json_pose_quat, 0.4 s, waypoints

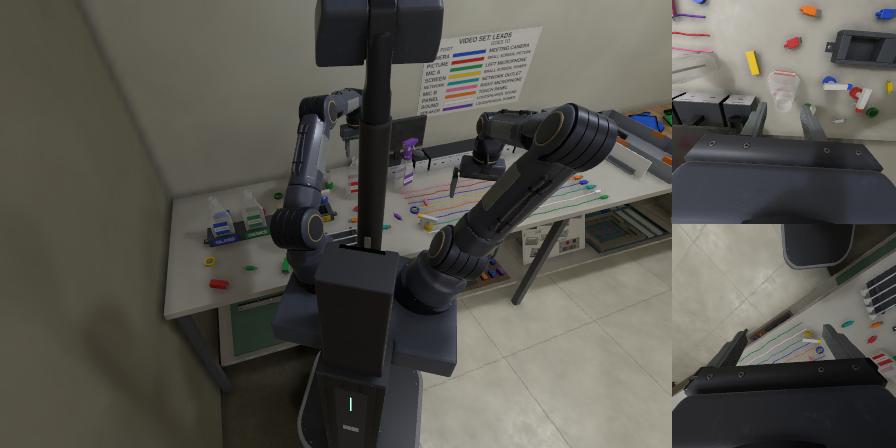R 332 -252 319, 0 0 -100, 0 100 0, 110. L 647 168 223, 0 0 -100, -48 88 0, 48. Base. Camera -536 -69 970, 70 20 -69, 24 -97 -3
{"right": {"position": [0.332, -0.252, 0.319], "rotation": [0.000, 0.000, -1.000, 0.000], "gripper": 0.110}, "left": {"position": [0.647, 0.168, 0.223], "rotation": [0.002, -0.249, 0.968, 0.001], "gripper": 0.048}, "base": [0.000, 0.000, 0.000]}

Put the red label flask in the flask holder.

{"left": {"position": [0.647, 0.168, 0.181], "rotation": [-0.001, -0.229, 0.974, 0.000], "gripper": 0.031}}
